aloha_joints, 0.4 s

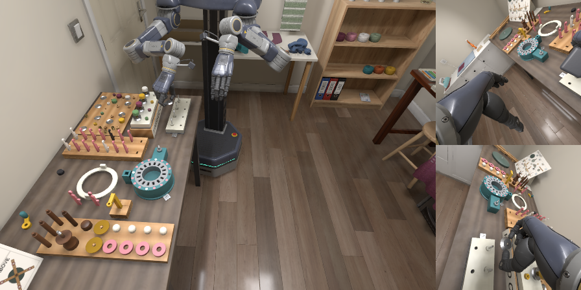R joints 10 77 -70 80 36 -96 70, 585 -23 995, 0 0 -100, 97 -22 0, 19, tips 16 20 107, 17 64 109, 6 44 68, -10 41 60, -21 41 55. L joints 41 82 -56 94 56 -97 38, 559 205 1097, 0 0 -100, -100 0 0, 96, tips 15 12 123, 21 -106 124, 4 -106 125, -13 -107 122, -28 -104 102. Torso joints 566. Base. Camera 1361 421 1629, -67 -18 -72, -27 96 1
[0.712, 1.433, -0.974, 1.634, 0.978, -1.690, 0.669, 1.00, 0.015, 0.012, 0.123, 0.021, -0.106, 0.124, 0.004, -0.106, 0.125, -0.013, -0.107, 0.122, -0.028, -0.104, 0.102, 0.174, 1.336, -1.214, 1.390, 0.629, -1.680, 1.222, 0.19, 0.016, 0.020, 0.107, 0.017, 0.064, 0.109, 0.006, 0.044, 0.068, -0.010, 0.041, 0.060, -0.021, 0.041, 0.055, 0.566, 0.000, 0.000, 0.000]

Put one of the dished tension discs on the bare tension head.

[0.712, 1.435, -0.973, 1.634, 0.979, -1.691, 0.669, 1.00, 0.015, 0.012, 0.123, 0.021, -0.106, 0.124, 0.004, -0.106, 0.125, -0.013, -0.107, 0.122, -0.028, -0.104, 0.102, 0.173, 1.217, -1.313, 1.326, 0.539, -1.538, 1.279, 0.16, 0.017, 0.022, 0.106, 0.018, 0.060, 0.107, 0.006, 0.044, 0.068, -0.010, 0.041, 0.060, -0.021, 0.040, 0.055, 0.566, 0.000, 0.000, 0.000]
